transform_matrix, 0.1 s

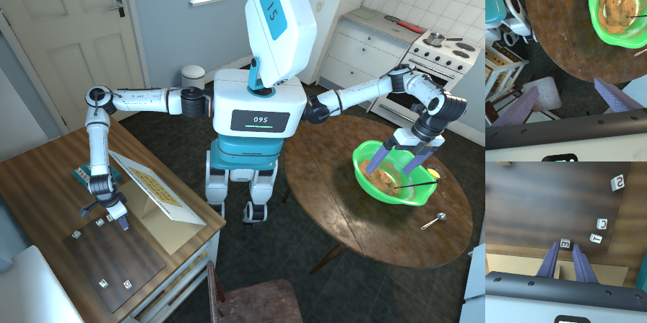R 335 -512 61, -1 0 -100, -75 -66 0, 32. L 337 424 430, 0 0 -100, 0 100 0, 128. Base. Camera 805 -179 1003, -64 14 -75, 7 99 12
right matrix: 0.661 -0.750 -0.005 0.335 -0.750 -0.661 0.001 -0.512 -0.005 0.003 -1.000 0.061; gripper: 0.032
left matrix: -1.000 -0.001 0.000 0.337 -0.001 1.000 0.000 0.424 0.000 0.000 -1.000 0.430; gripper: 0.128
base: 0.000 0.000 0.000

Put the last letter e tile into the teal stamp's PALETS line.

right matrix: 0.663 -0.748 0.001 0.336 -0.748 -0.663 0.006 -0.510 -0.004 -0.005 -1.000 0.060
